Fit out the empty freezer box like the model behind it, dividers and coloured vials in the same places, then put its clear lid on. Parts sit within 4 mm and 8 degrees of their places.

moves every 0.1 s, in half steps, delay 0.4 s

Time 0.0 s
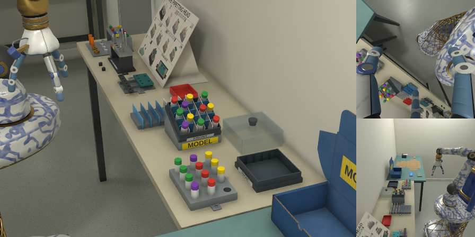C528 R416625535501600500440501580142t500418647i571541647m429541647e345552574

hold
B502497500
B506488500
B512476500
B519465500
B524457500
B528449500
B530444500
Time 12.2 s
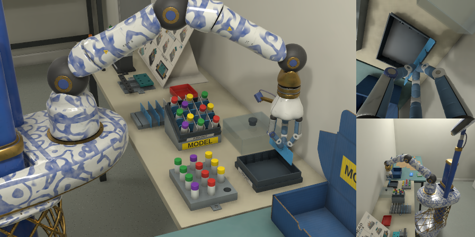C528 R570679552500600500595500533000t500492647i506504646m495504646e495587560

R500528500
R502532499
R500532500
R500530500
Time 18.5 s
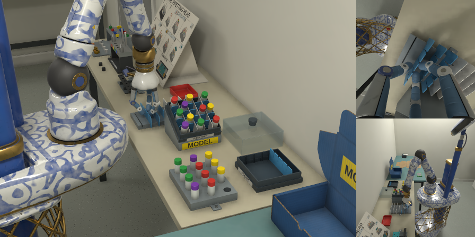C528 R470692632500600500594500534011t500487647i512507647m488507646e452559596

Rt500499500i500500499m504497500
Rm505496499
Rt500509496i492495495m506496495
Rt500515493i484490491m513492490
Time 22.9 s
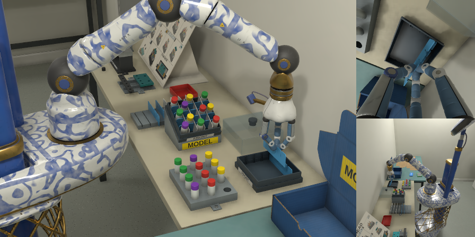C528 R565679549500600500594500533000t500492646i506504646m495504646e492583563

R502528499
R500528500501500502500
R500532500
R500534500
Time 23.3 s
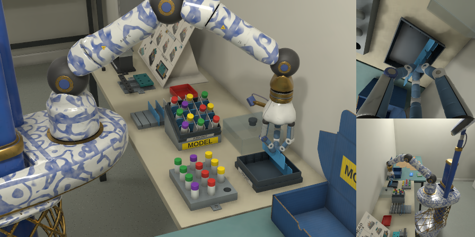C528 R565683549497600501594502533000t500492646i506504646m495504646e494586562

R500532500
R500520500
hold
Rm518489487
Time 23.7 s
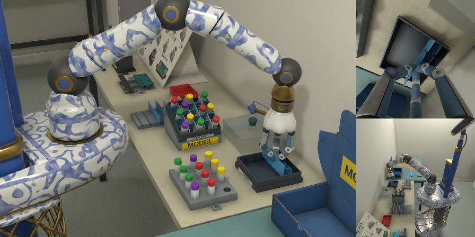C528 R565689549496600502594503533000t500492646i506504646m495504646e497589562

hold
Rt500512493i485491490m514491490
Rt500504498i495497497m505497497
Rt500499500i501500500m499500500
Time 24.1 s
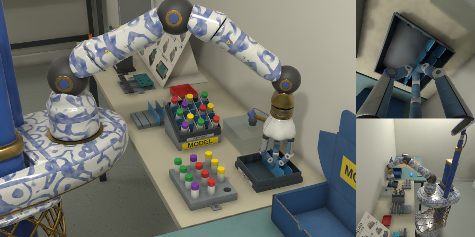C528 R565692549496600502594503533000t500492646i505504646m495504646e497591562

Rt500499500i501501500m499501500
Rt500499500i501501500m499501500
Rt500498500i502501500m498501500
Rt500495500i505502500m495502500
Rt500494499i505502500m495502500
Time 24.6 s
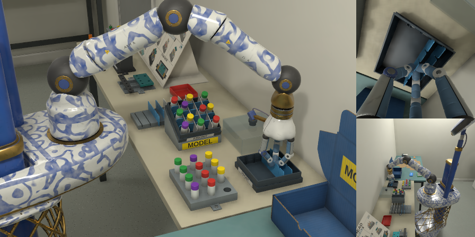C528 R565692549496600502594503533003t500490647i507505646m493505646e497591562

Rt500496499i505502500m496502500
Rt500499500
R500496500m498501500
R500474500m498501501
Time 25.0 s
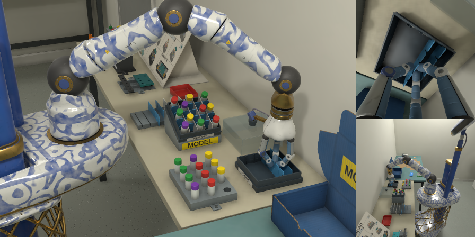C528 R565692549496600502594503533011t500485647i511507646m489507646e497591562

R500446500
R498418501
R494402505
R478402521m500499500
